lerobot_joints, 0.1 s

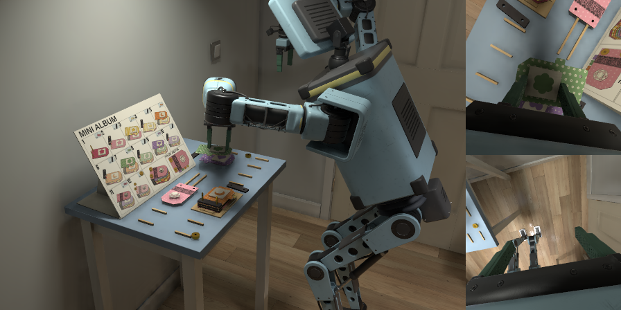R joints 13 137 32 108 -46 82 -144, 438 -305 286, 0 0 -100, 0 -100 0, 110. L joints 130 27 -102 96 95 -101 -6, 505 172 90, -9 32 -94, 96 28 1, 57. Torso joints 354. Base. Camera -253 1552 813, 41 -80 -44, -89 -45 0
{"right_j1.pos": 12.6, "right_j2.pos": 137.1, "right_j3.pos": 31.8, "right_j4.pos": 108.2, "right_j5.pos": -46.2, "right_j6.pos": 81.6, "right_j7.pos": -144.2, "right_grip.pos": 100, "left_j1.pos": 129.8, "left_j2.pos": 26.9, "left_j3.pos": -101.7, "left_j4.pos": 96.1, "left_j5.pos": 94.8, "left_j6.pos": -100.9, "left_j7.pos": -5.8, "left_grip.pos": 52, "t1.pos": 353.9, "forward.pos": 0.0, "left.pos": 0.0, "turn_left.pos": 0.0}

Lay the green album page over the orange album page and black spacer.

{"right_j1.pos": 12.5, "right_j2.pos": 137.1, "right_j3.pos": 31.7, "right_j4.pos": 108.3, "right_j5.pos": -46.3, "right_j6.pos": 81.4, "right_j7.pos": -144.1, "right_grip.pos": 100, "left_j1.pos": 129.5, "left_j2.pos": 33.9, "left_j3.pos": -101.5, "left_j4.pos": 99.8, "left_j5.pos": 99.0, "left_j6.pos": -101.5, "left_j7.pos": 8.7, "left_grip.pos": 43, "t1.pos": 354.8, "forward.pos": -0.1, "left.pos": -0.2, "turn_left.pos": 0.0}
